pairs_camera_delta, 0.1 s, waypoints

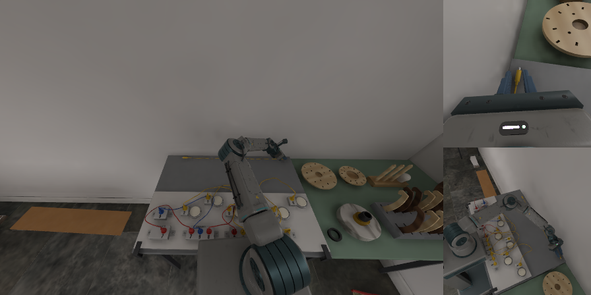R 430 63 1022, 71 36 60, 24 68 -69, 24. Base. Camera 785, 0 -72 -69

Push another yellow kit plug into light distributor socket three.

position x=+0 y=+10 z=+11 rotation rx=+0.0 ry=-0.1 rz=+0.0
